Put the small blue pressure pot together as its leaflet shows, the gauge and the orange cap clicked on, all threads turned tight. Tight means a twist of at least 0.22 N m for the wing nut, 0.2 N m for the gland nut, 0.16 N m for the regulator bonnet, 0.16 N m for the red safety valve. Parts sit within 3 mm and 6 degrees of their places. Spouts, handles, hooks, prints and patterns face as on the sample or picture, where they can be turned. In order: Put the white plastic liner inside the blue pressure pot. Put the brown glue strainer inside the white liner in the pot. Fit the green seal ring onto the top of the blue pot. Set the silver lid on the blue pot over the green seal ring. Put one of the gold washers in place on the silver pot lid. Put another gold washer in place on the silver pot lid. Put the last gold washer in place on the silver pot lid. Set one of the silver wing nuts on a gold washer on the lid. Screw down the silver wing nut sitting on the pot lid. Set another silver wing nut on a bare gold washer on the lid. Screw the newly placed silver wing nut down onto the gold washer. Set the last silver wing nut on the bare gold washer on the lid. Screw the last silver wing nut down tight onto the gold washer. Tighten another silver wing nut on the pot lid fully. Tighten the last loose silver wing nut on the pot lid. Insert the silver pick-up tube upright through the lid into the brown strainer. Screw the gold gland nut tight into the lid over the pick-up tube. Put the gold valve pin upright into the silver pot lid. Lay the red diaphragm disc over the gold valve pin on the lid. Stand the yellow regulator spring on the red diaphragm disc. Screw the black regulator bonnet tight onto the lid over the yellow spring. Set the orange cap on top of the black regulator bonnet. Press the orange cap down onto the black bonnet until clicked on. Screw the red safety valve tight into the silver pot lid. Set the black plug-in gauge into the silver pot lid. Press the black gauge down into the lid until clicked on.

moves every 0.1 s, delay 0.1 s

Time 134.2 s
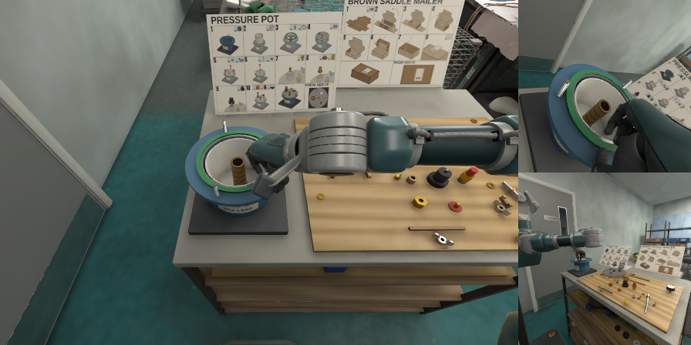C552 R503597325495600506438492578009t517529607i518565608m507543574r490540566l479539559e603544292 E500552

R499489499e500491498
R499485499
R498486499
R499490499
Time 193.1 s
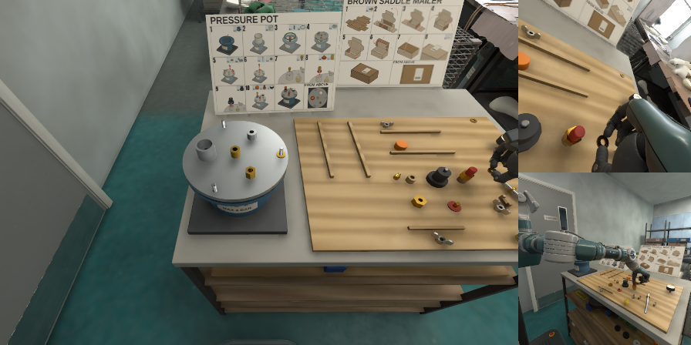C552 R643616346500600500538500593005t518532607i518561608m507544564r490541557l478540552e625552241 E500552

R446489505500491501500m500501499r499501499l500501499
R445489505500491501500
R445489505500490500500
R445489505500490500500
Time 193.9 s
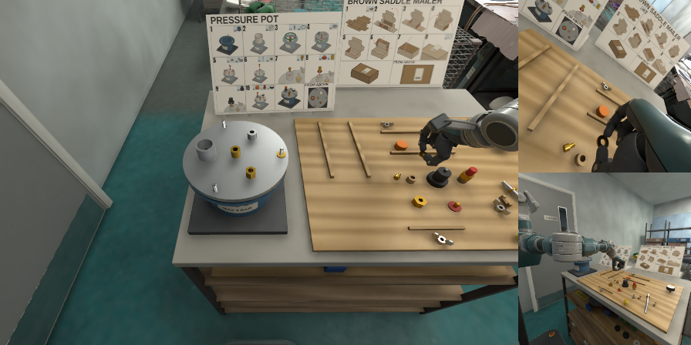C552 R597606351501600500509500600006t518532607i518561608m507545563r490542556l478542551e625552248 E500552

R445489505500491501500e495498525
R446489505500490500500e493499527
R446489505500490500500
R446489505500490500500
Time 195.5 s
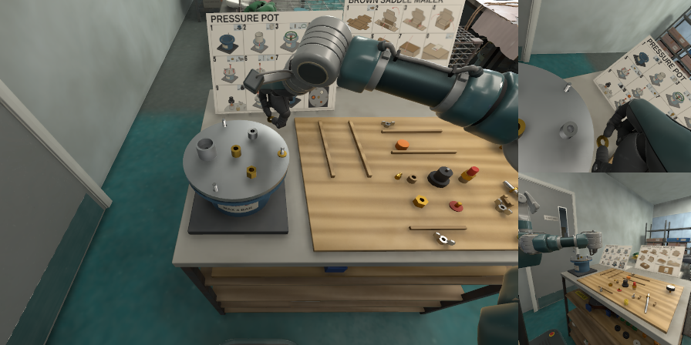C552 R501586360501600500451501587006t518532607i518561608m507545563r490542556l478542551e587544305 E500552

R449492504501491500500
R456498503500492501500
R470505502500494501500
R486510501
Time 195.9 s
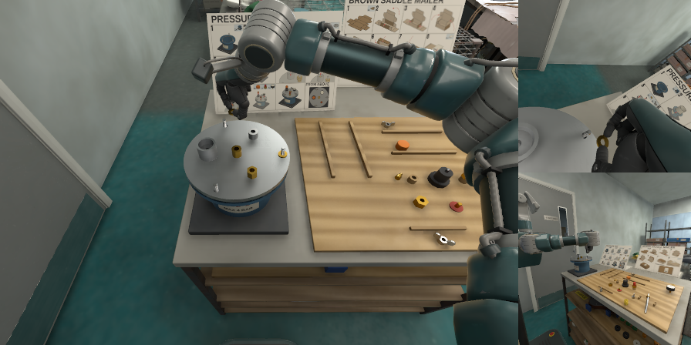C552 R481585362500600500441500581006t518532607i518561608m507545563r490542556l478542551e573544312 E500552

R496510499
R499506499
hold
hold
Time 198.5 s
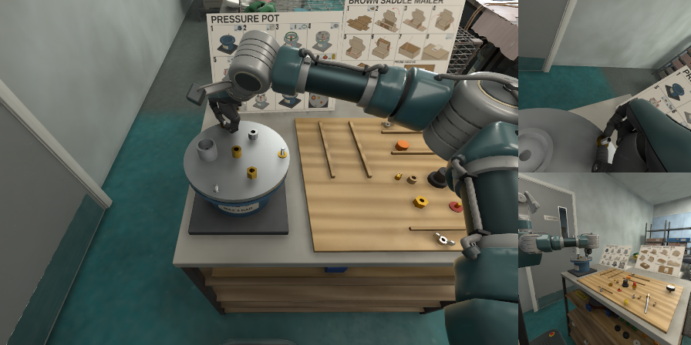C552 R479594362500600500440500580006t518532607i518561608m507545563r490542556l478542551e573548313 E500552

R499500499
R499500499
Rt500505498i501495498
Rt500502499i500498499
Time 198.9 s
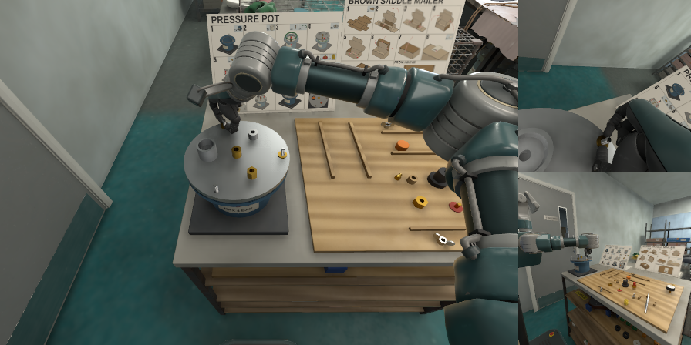C552 R479594362500600500440500580006t518532607i518561608m507545563r490542556l478542551e573549313 E500552

Rt500499500i500501500
Rt500498500
Rt500497500i500503500
Rt499496500i499505500m500499504r500498502l500499501
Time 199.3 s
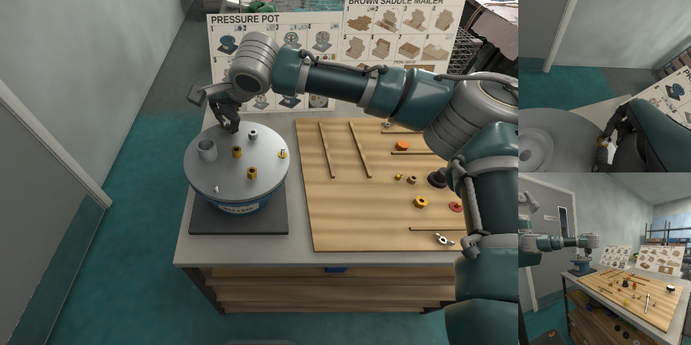C552 R479594362500600500440500580008t518530607i518561608m507545563r490542556l478542551e573549313 E500552

Rm500499506r500498506l501498505
Rm500500506l500499503
Ri500501500m500500506l501498505
Rm500500505r500500502l501499504
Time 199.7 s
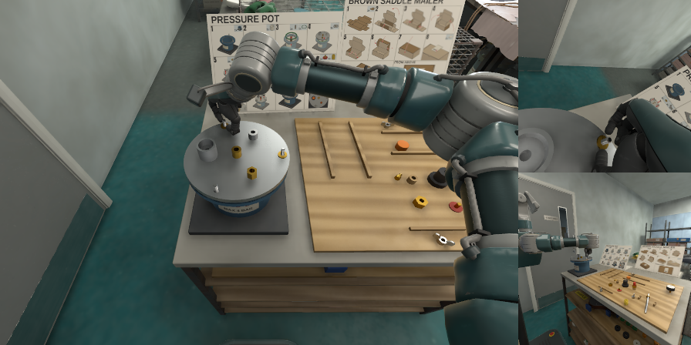C552 R479594362500600500440500580013t517527607i517566608m507544569r490540561l478540555e573549313 E500552

Rm500499504r500500502
Rr500500502
Rm500500502r500500502l500500502
R499499499r500500502
R499494499
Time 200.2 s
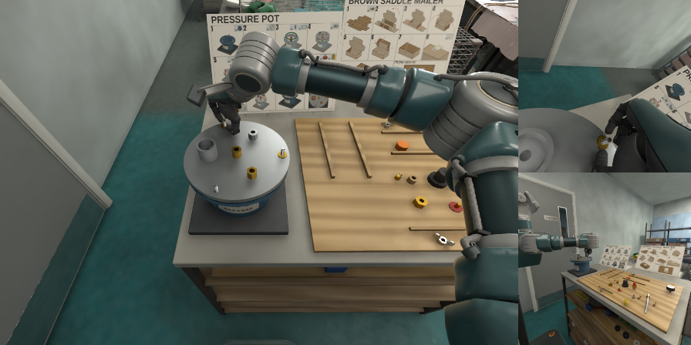C552 R479594362500600500440500580013t517527607i517566608m507544574r490540565l479539559e573549313 E500552

R499488499r500500501
R499481499
R498478499
R498482499
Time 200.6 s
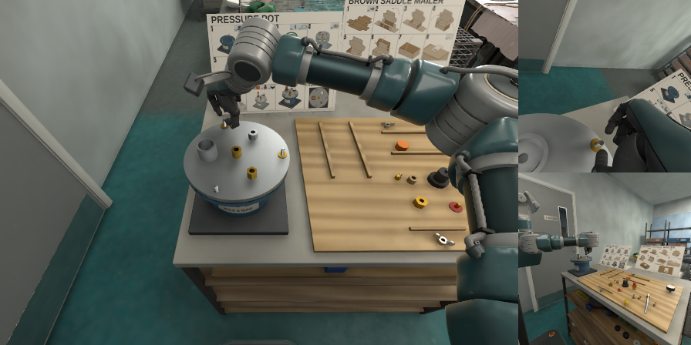C552 R479588362500600500440500580013t517527607i517566608m507544574r490540566l478539560e573546313 E500552

R499488499
R499494499
hold
hold
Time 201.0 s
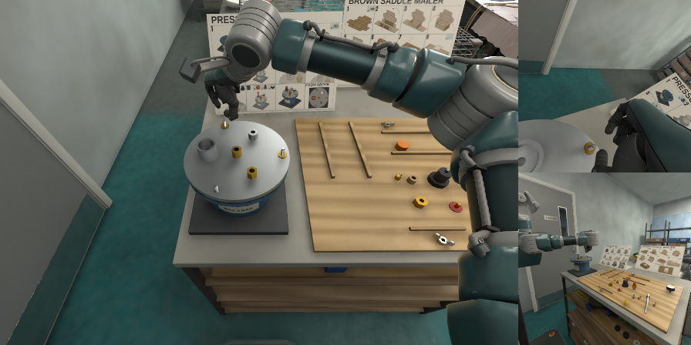C552 R479584362500600500440500580013t517527607i517566608m507544574r490540566l478539560e572544313 E500552

hold
B500499500
B500495500
B500489500
B499483500
B499478499
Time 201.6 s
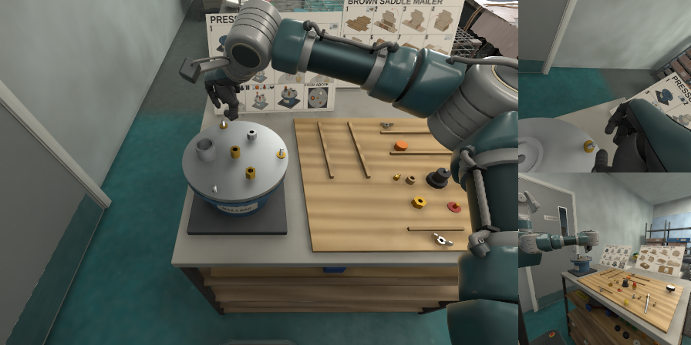C552 R479584362500600500440500580013t517527607i517566608m507544574r490540566l478539560e574544313 E500552

B499473499
B499468499
B498463499
B498459499
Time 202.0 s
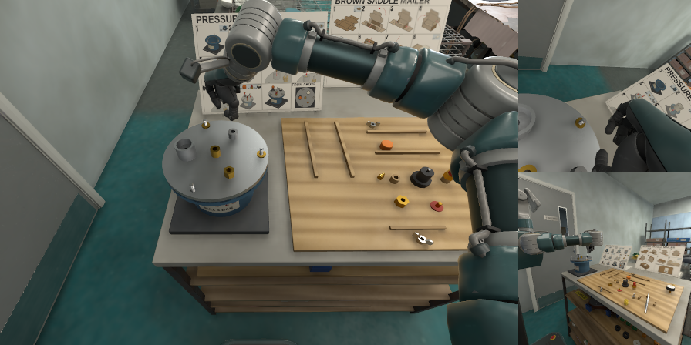C552 R479584362500600500440500580013t517527607i517566608m507544574r490540566l478539560e573544313 E500552

B498456499
B499453499
B498450499
B498447499
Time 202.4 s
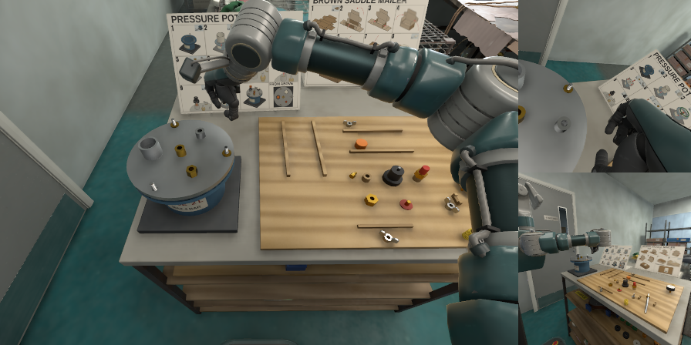C552 R479584362500600500440500580013t517527607i517566608m507544574r490540566l478539560e575544313 E500552

B498444499
B498443499
B498442498
B497442498
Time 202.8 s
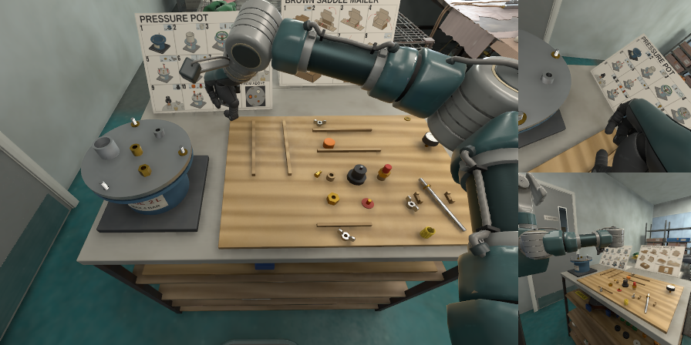C552 R479584362500600500440500580013t517527607i517566608m507544574r490540566l478539560e575544312 E500552

B498442499
B498443499
B498444499
B498445499
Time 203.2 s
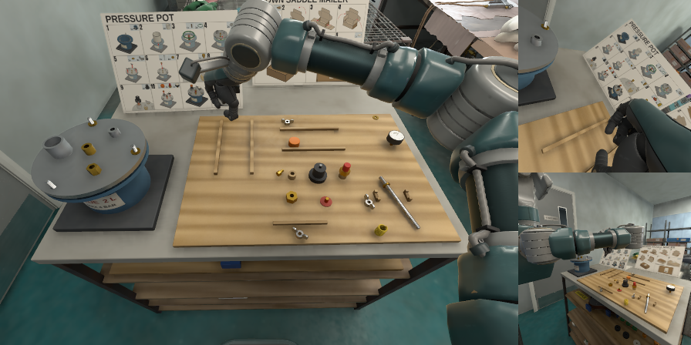C552 R479584362500600500440500580013t517527607i517566608m507544574r490540566l478539560e572544313 E500552

B498447499
B498450498
B498454499
B498458499
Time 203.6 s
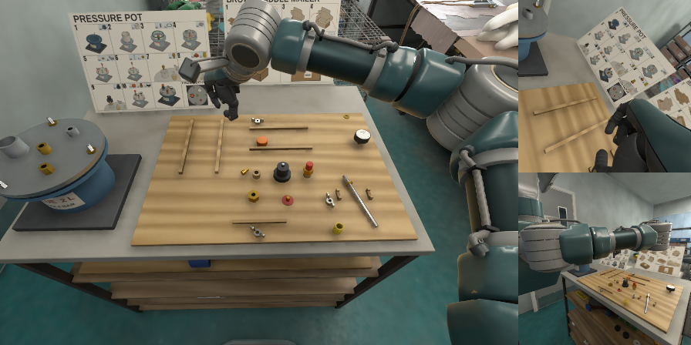C552 R478584362500600500440500580013t517527607i517566608m507544574r490540566l478539560e574544313 E500552

B498461499
B499465499
B499470500
B499475500
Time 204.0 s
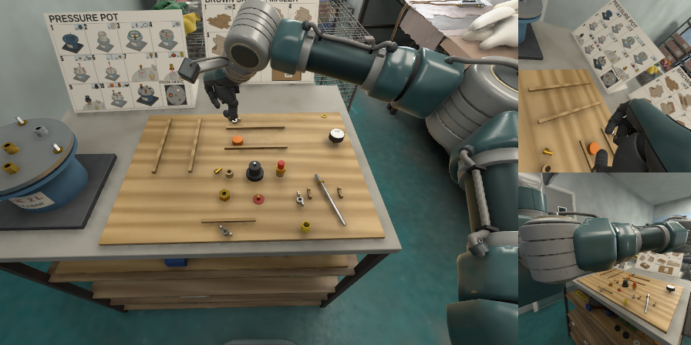C552 R478584362500600500440500580013t517527607i517566608m507544574r490540566l478539560e573544313 E500552

B499480499
B500486499
B500492500
hold
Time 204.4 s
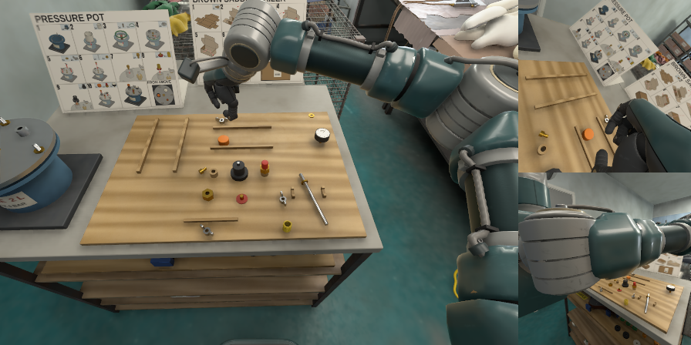C552 R478584362500600500440500580013t517527607i517566608m507544574r490540566l478539560e571544313 E500552

hold
hold
hold
hold
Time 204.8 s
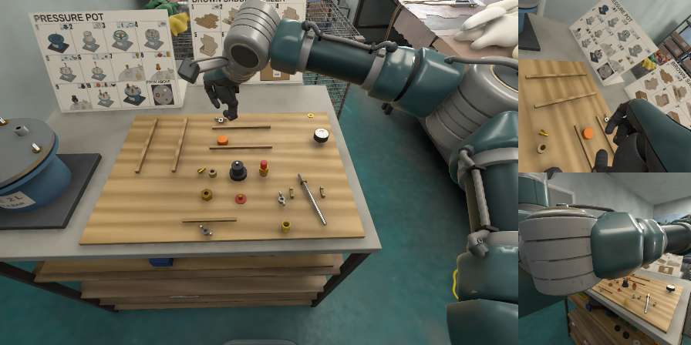C552 R479584362500600500440500580013t517527607i517566608m507544574r490540566l478539560e572544313 E500552

hold
hold
hold
R499492499
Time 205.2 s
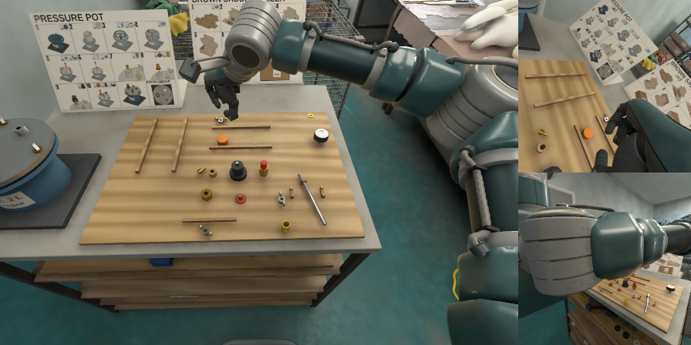C552 R479584362500600500440500580013t517527607i517566608m507544574r490540566l478539560e572544313 E500552

R501486501500501500500
R510491508500504500500
R521501516500508500500
R530513522500511500500
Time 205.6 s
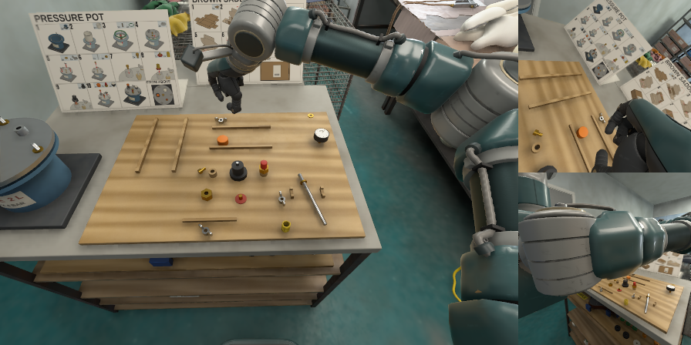C552 R484581366500600500445500583013t517527607i517566608m507544574r490540566l478539560e574543312 E500552

R533520525500512500500
R534524526500513500500
R535524526500513499500e511509495
R535524526501513499500e510508495
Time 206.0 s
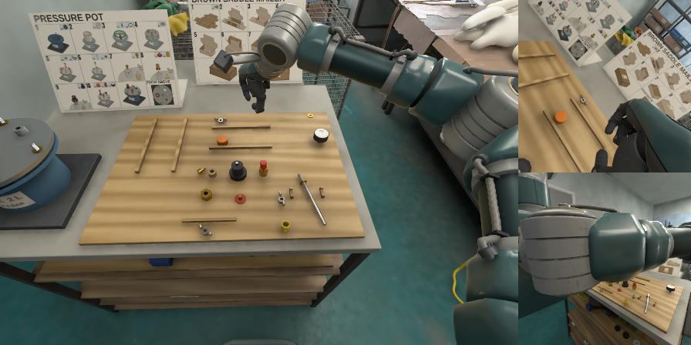C552 R497590376500600500460500591013t517527607i517566608m507544574r490540566l478539560e578547310 E500552

R535523526501513500500
R535524525500513500500
R534523526500513500500
R534524526500513499500
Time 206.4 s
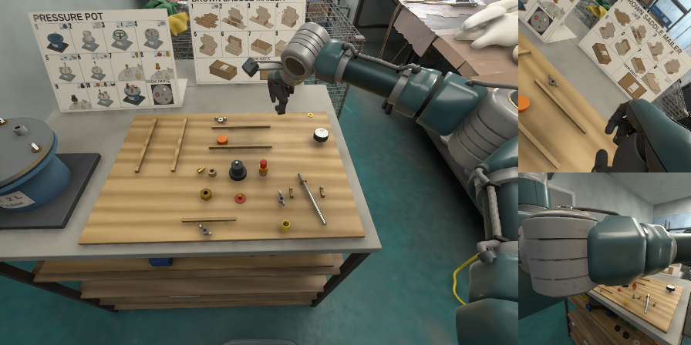C552 R514601390500600499480501598013t517527607i517566608m507544574r490540566l478539560e581552309 E500552

R535523526501513499500
R535524525501513500500e496509502
R535523526501513500500
R534523526500513500500
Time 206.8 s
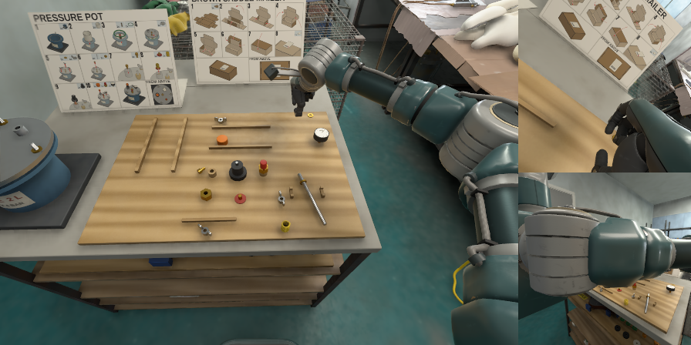C552 R530612402500600500500500600013t517527607i517566608m507544574r490540566l478539560e580556309 E500552

R533523525500512499500
R528523521501511499500
R520521515501508499500
R511518507501504500500
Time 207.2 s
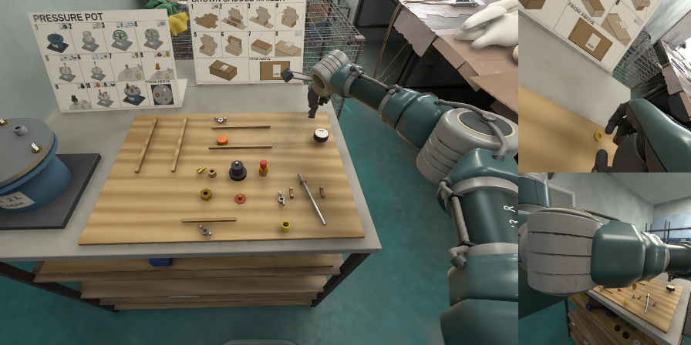C552 R542622411500600499516501599013t517527607i517566608m507544574r490540566l478539560e574562311 E500552

R503512501
R499507498
R498501499
hold
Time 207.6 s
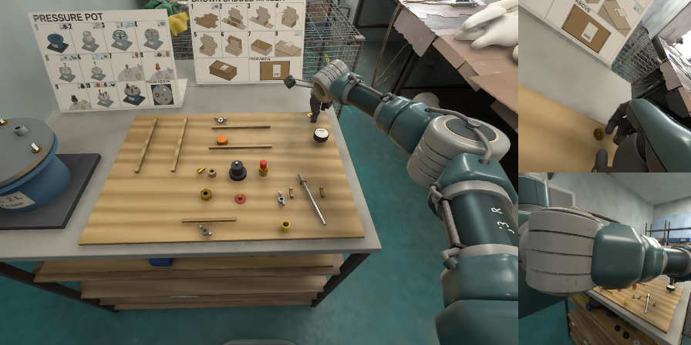C552 R543626412500600500517500599013t517527607i517566608m507544574r490540566l478539560e573564311 E500552

hold
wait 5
R498499498
hold
hold
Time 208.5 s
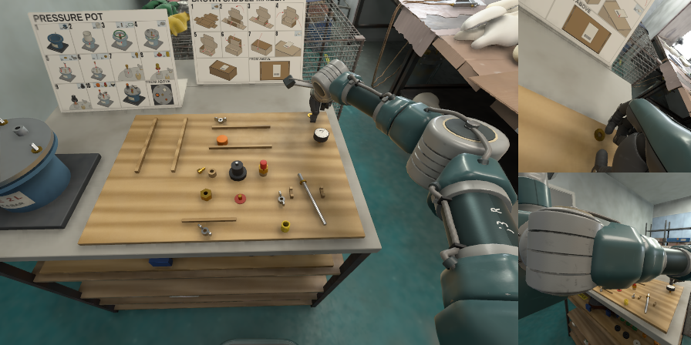C552 R543626412500600500517500599013t517527607i517566608m507544574r490540566l478539560e573564311 E500552

hold
R499490499
R499482499
R499480499
R500484499e499490502
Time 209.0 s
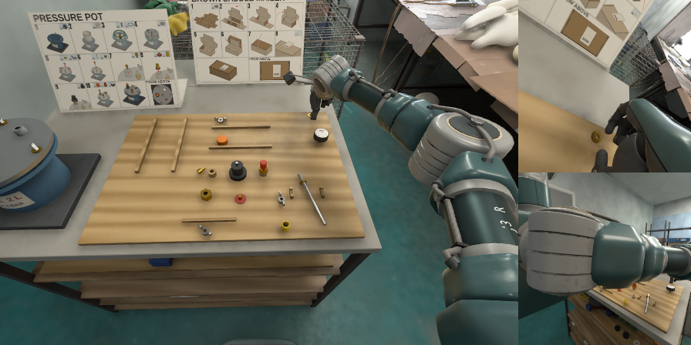C552 R543622412500600500517500599013t517527607i517566608m507544574r490540566l478539560e573562311 E500552

R500490499e498494502
Re498499501
hold
hold
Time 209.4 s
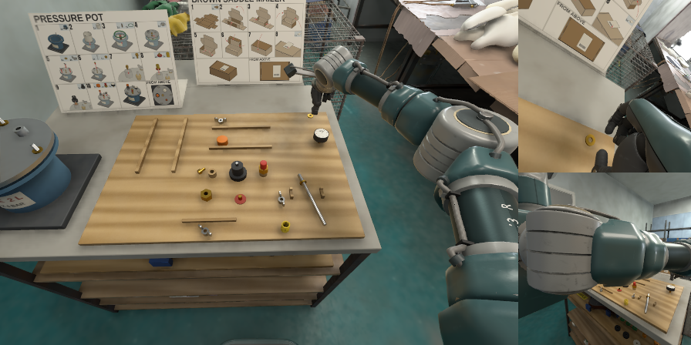C552 R543618412500600500517500599013t517527607i517566608m507544574r490540566l478539560e574560311 E500552

hold
B501495501
B503487502
B504484503
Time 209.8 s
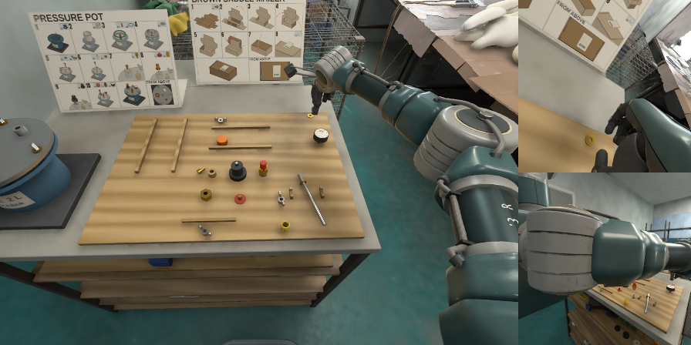C552 R543618412500600500517500599013t517527607i517566608m507544574r490540566l478539560e575560312 E500552

B503489501
hold
R495498497500500499500
hold
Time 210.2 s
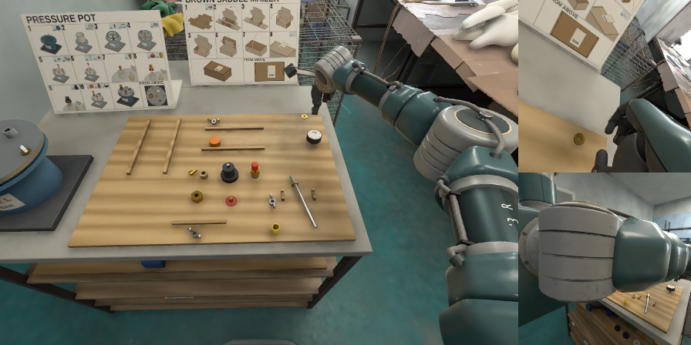C552 R542619412500600500517500599013t517527607i517566608m507544574r490540566l478539560e573560311 E500552

R499499499
hold
hold
hold
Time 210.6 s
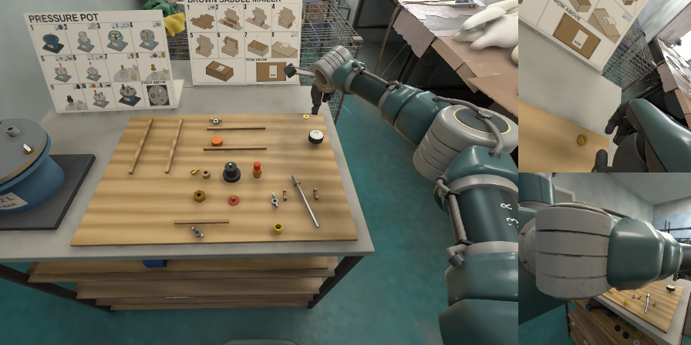C552 R543619412500600500517500599013t517527607i517566608m507544574r490540566l478539560e574560311 E500552

hold
R498495499500502500500
R498492500500505500500
R497495500500508500500
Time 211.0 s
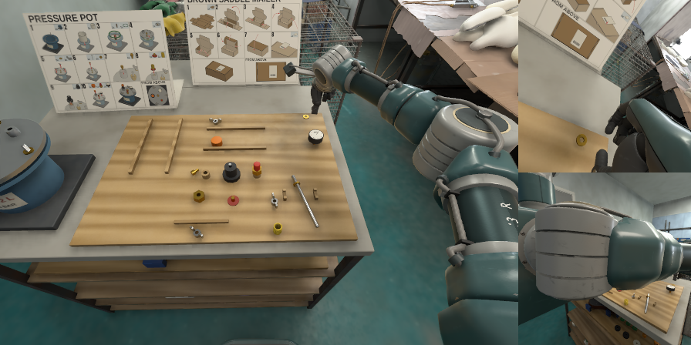C552 R543617412500600499519501598013t517527607i517566608m507544574r490540566l478539560e573560312 E500552

R495500500500511500500
R494504501500514500500
R494507501500516500500
R494509500501517500500
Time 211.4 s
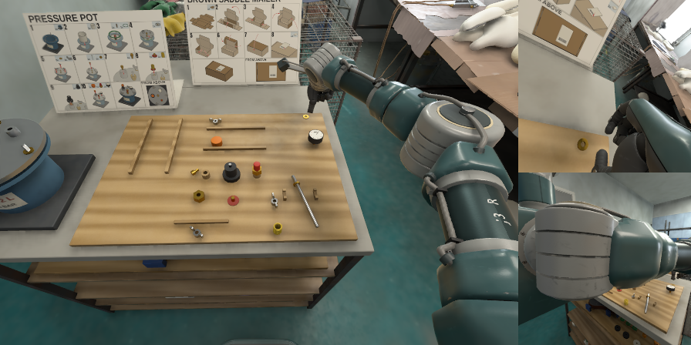C552 R541618413500600499537501593013t517527607i517566608m507544574r490540566l478539560e569559313 E500552

R494509500501517500500
R495510500500515499500
R496511500500512499500
R497510499500508500500
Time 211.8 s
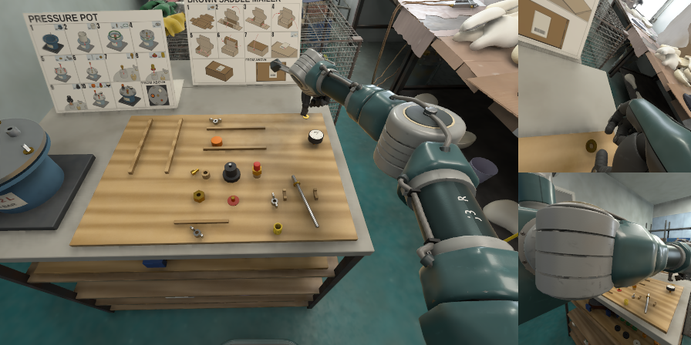C552 R539624414500600500559500581013t517527607i517566608m507544574r490540566l478539560e557562316 E500552

R498508499500504500500
R499505499500502500500
hold
hold
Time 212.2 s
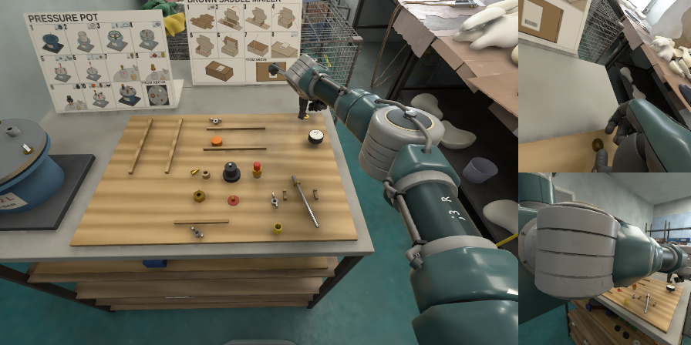C552 R539626414500600500563501578013t517527607i517566608m507544574r490540566l478539560e554564316 E500552

hold
R500504498
R499509497
R499510497
R499507498
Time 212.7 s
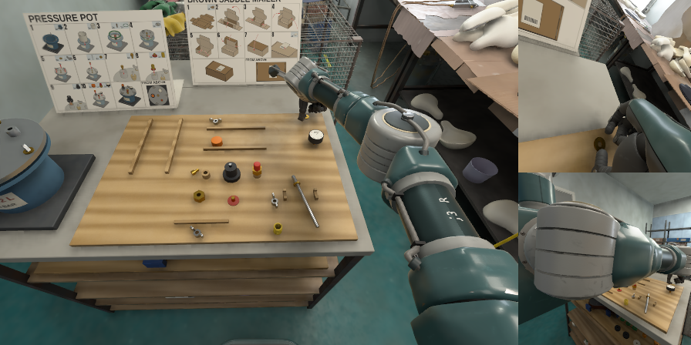C552 R539629414500600500562501578013t517527607i517566608m507544574r490540566l478539560e553565316 E500552

R499504498
R499501498
hold
hold
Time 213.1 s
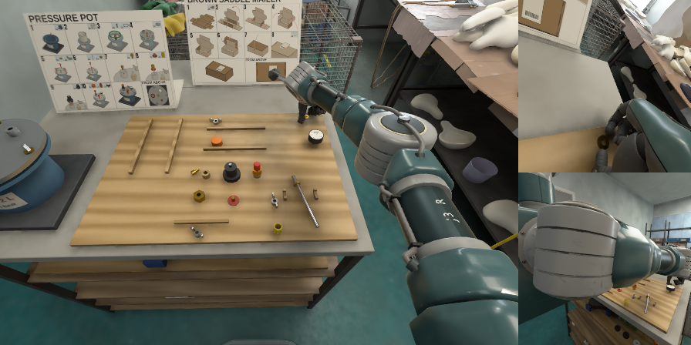C552 R539630414500600500562500578013t517527606i517566607m507544574r490540566l478539560e553566316 E500552

Rt500505500i500496501
hold
Ri500495500
Ri501495500
Rt501502500i501495500
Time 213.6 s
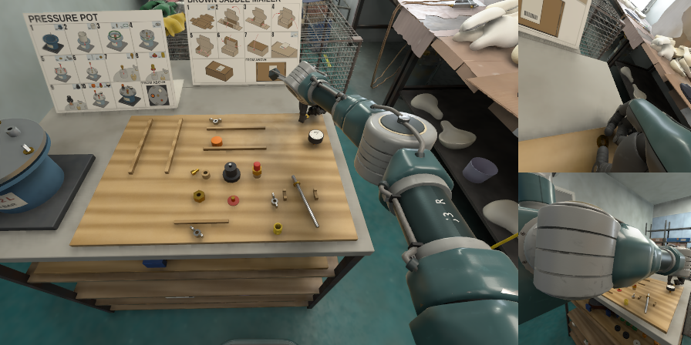C552 R539630414500600500563500578007t517532607i518563608m507544574r490540566l478539560e553566316 E500552

Ri501495500
Rt500499499i500499499m500500499l501500499
Rt500501498i500497498m500500497r500500498l501500498
Rr500500497l501500497
Rt501504499i501496499m500500497
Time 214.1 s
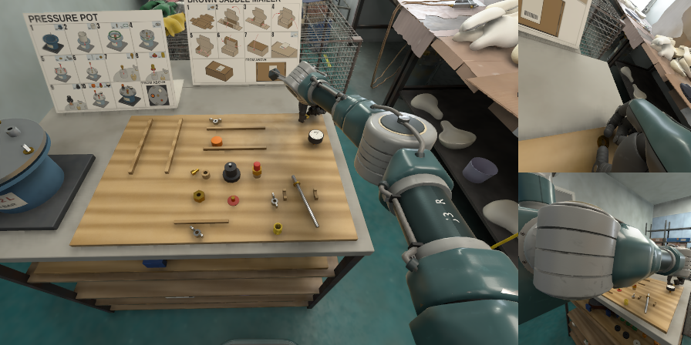C552 R539630414500600500563500578006t517531606i518561607m507544573r490540565l479539559e553566316 E500552

Ri501495499m500500497r500500497l500500497
Rt501504498m500500497r500500497
Rt500505498i501494498m500500497l500500498
R498498498t500506497i501493497m500500497r500501497l501501498
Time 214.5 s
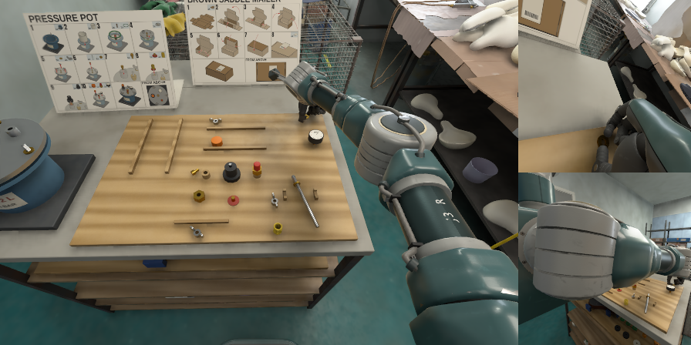C552 R539630414500600500563500578006t518532606i518561608m507544569r490540561l479539556e553566316 E500552

R498494498
R499487498m500500497r500501497l500501498
R500480498
R500477498m500500497r500501498l500501498
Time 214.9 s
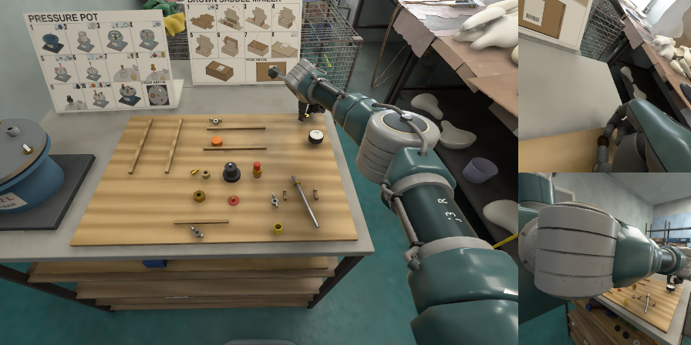C552 R539628414500600500562501578005t518532607i518561608m507544566r490541559l479540553e554565316 E500552

R499479499e500487502
R499483498
R499487499m500501499r500501499l500501499
R499493498
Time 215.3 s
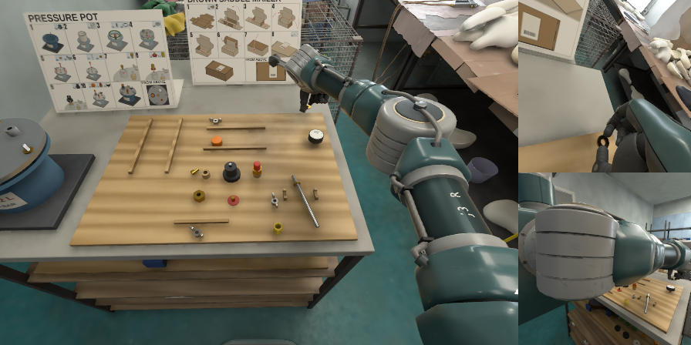C552 R539619414500600500562500578005t518532607i518561608m507544563r490542557l479541552e556559317 E500552

R499497498
hold
hold
hold
B500501500
